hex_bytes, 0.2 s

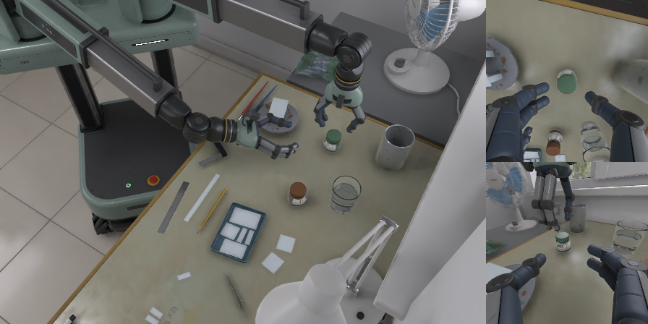R 110 938 756, 96 26 9, 10 0 -100, 62, tips 0 -41 145, 12 39 146, -12 39 146. L 235 919 782, 0 100 0, 91 0 -41, 54, tips 0 36 146, 12 -35 147, -12 -35 147. Camera 1018, -1 81 58, 100 1 0

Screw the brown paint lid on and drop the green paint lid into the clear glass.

8008008008008008008098008008008008008008008008008008028E080080080092A800800800800800800800800800
